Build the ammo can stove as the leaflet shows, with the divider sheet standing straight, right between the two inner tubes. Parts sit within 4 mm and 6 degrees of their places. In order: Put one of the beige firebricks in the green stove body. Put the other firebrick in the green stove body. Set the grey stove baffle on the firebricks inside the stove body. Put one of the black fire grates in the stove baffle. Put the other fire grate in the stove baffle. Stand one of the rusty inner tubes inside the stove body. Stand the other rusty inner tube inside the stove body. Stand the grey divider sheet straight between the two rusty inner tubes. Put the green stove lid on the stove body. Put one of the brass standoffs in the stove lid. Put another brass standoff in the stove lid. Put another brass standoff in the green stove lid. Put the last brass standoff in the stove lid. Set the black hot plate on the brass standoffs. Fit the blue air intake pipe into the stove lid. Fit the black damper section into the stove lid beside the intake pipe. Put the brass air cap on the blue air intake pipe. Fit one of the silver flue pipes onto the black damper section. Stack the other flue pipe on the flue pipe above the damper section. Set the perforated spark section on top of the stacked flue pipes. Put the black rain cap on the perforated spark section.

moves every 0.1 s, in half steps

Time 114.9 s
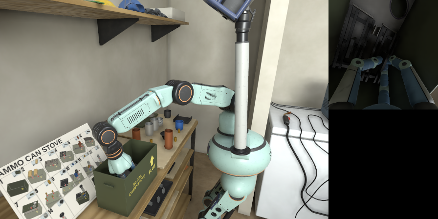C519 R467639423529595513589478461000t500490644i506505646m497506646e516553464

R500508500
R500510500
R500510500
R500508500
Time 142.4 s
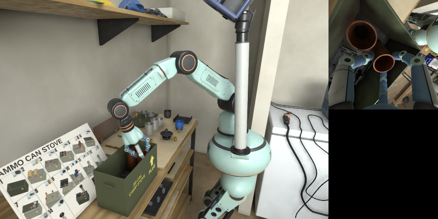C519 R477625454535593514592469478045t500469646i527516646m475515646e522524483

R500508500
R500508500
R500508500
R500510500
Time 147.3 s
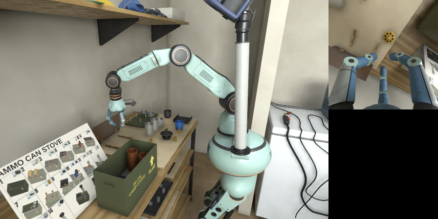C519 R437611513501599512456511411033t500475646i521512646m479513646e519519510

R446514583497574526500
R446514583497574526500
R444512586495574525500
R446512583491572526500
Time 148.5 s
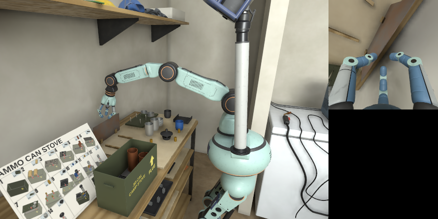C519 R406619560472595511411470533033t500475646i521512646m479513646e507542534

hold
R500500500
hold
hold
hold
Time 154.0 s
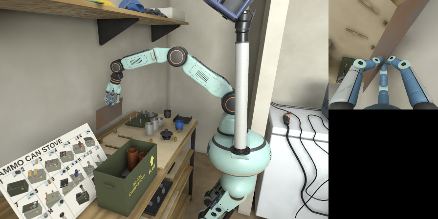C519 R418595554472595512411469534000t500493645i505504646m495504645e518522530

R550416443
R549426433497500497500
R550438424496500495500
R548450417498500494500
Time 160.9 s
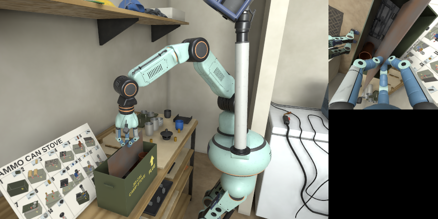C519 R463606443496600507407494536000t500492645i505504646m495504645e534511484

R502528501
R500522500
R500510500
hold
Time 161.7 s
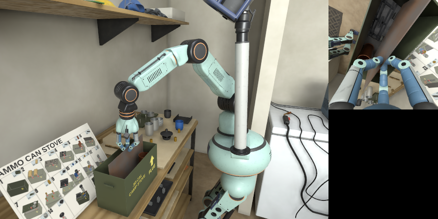C519 R463610443496600507407494536000t500492645i505504646m495504645e532512483

R500504500
R501508502
R501508502
R500508500
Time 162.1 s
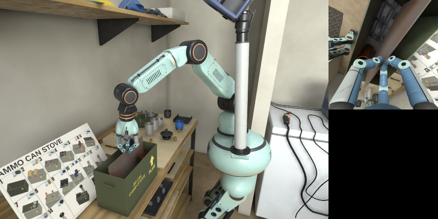C519 R463612443497600507407494536000t500492645i505504646m495504645e532513483

R502508499
R502514499
R500518500
R501520502
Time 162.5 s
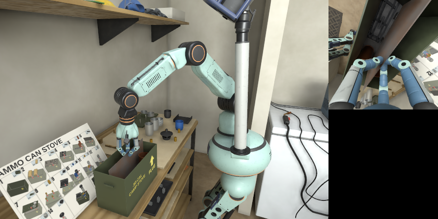C519 R463616443497600507407494536000t500492645i505504646m495504645e530514482

R501518502
R501510502
hold
R502496499
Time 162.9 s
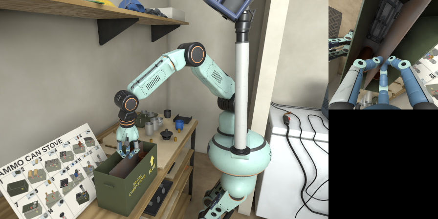C519 R463619443497600507407494536000t500492645i505504646m495504645e530515482

hold
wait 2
R502498499
R504500499
R506504498
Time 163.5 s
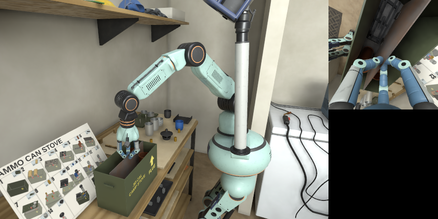C519 R464619443497600507407494536000t500492645i505504646m495504645e530515482

R504506499501500502500
R502506501
R501506502
R501508502
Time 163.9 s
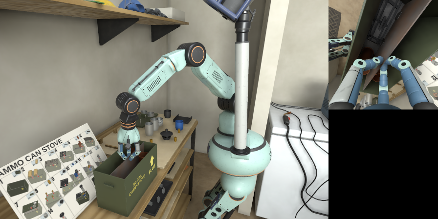C519 R464621443496600507407493536000t500492645i505504646m495504645e530516481

R500508500
R500496500
Ri469481470
hold
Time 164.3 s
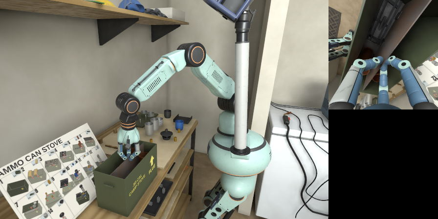C519 R464621443496600507407494536000t500492645i505504645m495504645e530516481

hold
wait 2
R502500499t500518489i478486482m522486482
Rt500504498i494496497m506496497
Rt500498500i501501500m499501500
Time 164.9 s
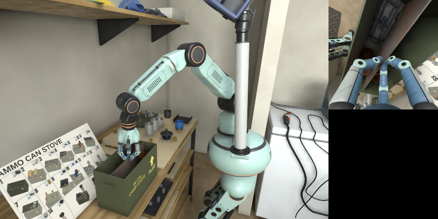C519 R464621443496600507407493536000t500491646i505505646m494505646e530516481

Rt500497500i503502500m497502500
Rt500494499i507503499m494503499
Rt500490500i508504500m492504500
Rt500492501i508503501m492503501
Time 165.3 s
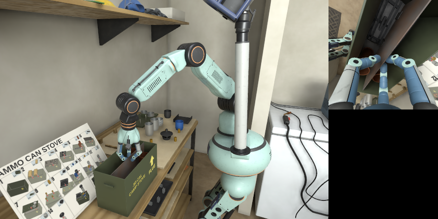C519 R464621443496600507407494536015t500483645i512508646m488508646e530516481

Rt500496501i505502501
R498498501
R500488500
R500476500i501500500
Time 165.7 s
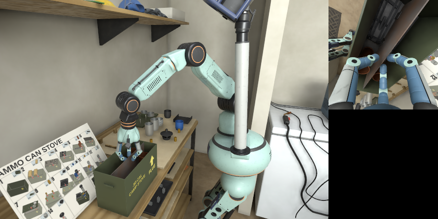C519 R464619443496600507407494536021t500481646i516509647m484509647e530515481

R500466500
R500460500
R500464500
R500474500
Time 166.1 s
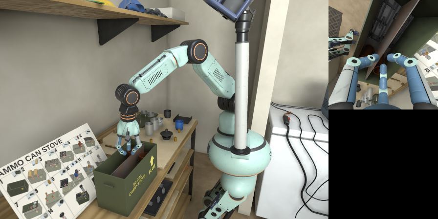C519 R464612443496600507407493536021t500481646i516509647m484509647e532513483

R500488500
hold
R500500500
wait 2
R500490515500498500500t500498500i502502500m497502500
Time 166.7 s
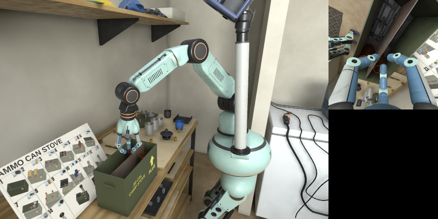C519 R464611443496600507407494535022t500481646i516509647m484509647e533512483

R500480534502494499500t500490500i509505500m491505500
R498482561502486499500m491505500
R496490583501480502500
R496500599502478501500
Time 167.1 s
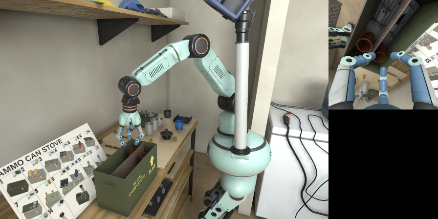C519 R463607458494600507403493524041t500471646i525514647m476514647e535507490

R496504606502478501500
R496508606502476501500
R496510606504476501500
R496514606504476501500
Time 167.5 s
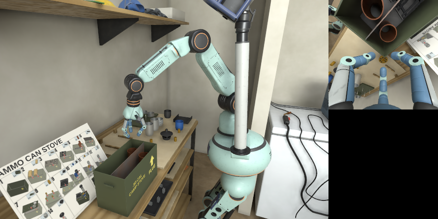C519 R463610481492599507401492506042t500471646i525514647m475515647e538502501

R496514606502476501500
R496512604504476501500
R496514606504476501500
R496514606504476501500
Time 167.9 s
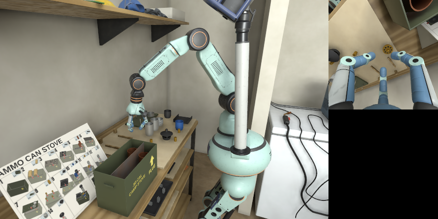C519 R462613504490599507401491488042t500471646i525514647m475515647e539501510

R498512603504478501500
R498512603504478501500
R496514606504476501500
R496514606504476501500
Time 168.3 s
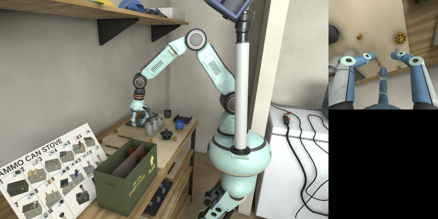C519 R461616527488599507405491470042t500471646i525514647m475515647e539501519

R496514606504476501500
R497514607504476501500
R496514604506476500500
R497514607507476502500
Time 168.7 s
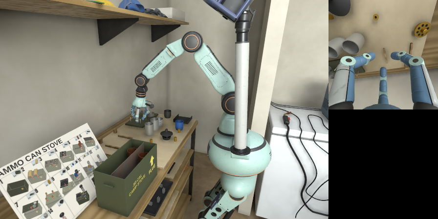C519 R460619551486599508412491453042t500471646i525514647m475515647e537503528

R496512604505478503500
R498512605504476501500
R496512606506476500500
R496514606506478500500
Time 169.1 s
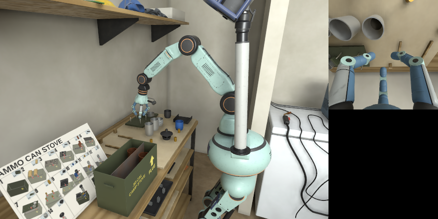C519 R460621574484598508422492438042t500471646i525514647m475515647e534508538

R496514604506478500500
R496514606507476502500
R498512603505476503500
R498512605504476501500
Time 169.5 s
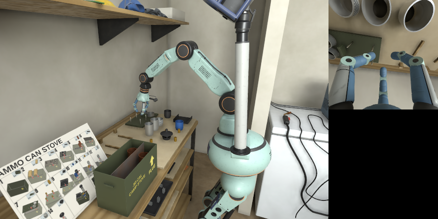C519 R459624597482598508434494425042t500471646i525514647m475515647e532515550

R496514606506476500500
R496516606507478502500
R496516606507478502500
R498518605506476500500
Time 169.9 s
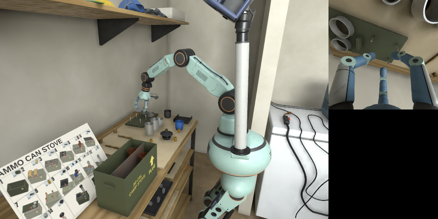C519 R458628620480598508449496414042t500471646i525514647m475515647e530526562

R497520601506478500500
R497526593507480502500
R498530582507482502500
R498528557504488501500
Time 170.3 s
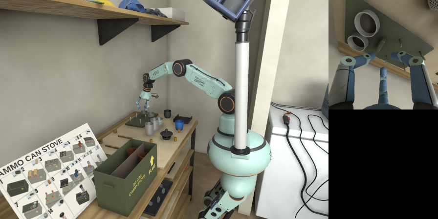C519 R458634640478597508462500407042t500471646i525514647m475515647e529543574

R499526532502494501500
R500516513
hold
R500500500
hold
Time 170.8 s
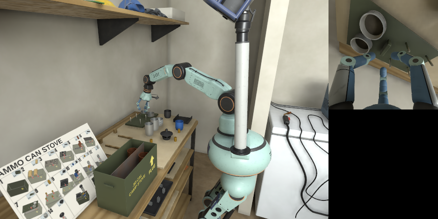C519 R457636642477597509464500407042t500471646i525514647m475515647e528548577

hold
hold
R498518499
R497536497
R497546497
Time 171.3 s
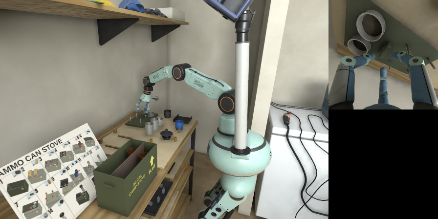C519 R457640642478597509464500407042t500471646i525514647m475515647e528550577

R498544499
R500542500
R500530500
R500518500
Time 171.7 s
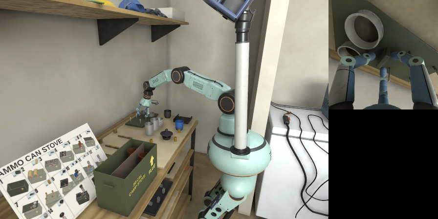C519 R457649642478597509464500407042t500471646i525514647m475515647e527555578

hold
hold
hold
Rt500504500i496498500m505497500
hold
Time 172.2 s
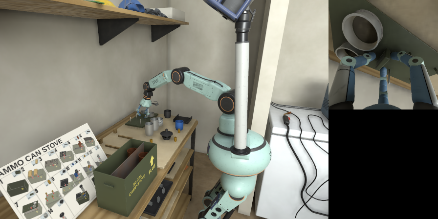C519 R457650642477597509464500407038t500473646i524513647m477513647e527556578

Rt500504500i496498500m505497500
Rt500504501i496498500m505497500
Rt500504501i496498500m505497500
Rt500505500i496497500m505497500
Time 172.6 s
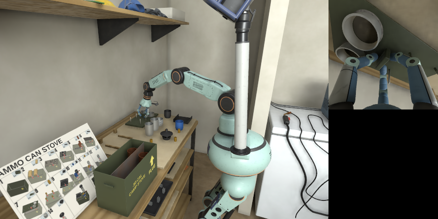C519 R457650642477597509464500407027t500478647i519511647m483510647e527556578

Rt500506500i496497500m505497500
Rt500506500i495497500m505497500
Rt500505500i495498500m503498500
Ri495497500m500500499
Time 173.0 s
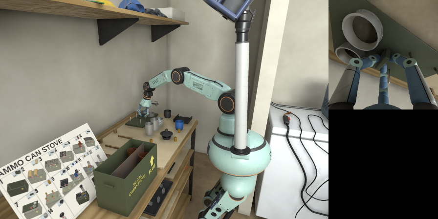C519 R457650642477597509464500407017t500483647i514509647m486509648e527556578

Rt500501499i495497499
Rt500500499i495496499
Ri494496499
hold
Ri494495499
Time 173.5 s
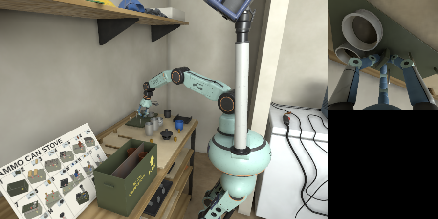C519 R457650642477597509464500407016t500482647i510508648m486509646e527556578

Ri494495499
Ri494494499
Rt500511495i485489490m513492493
Rt500522488i474482477m525485482
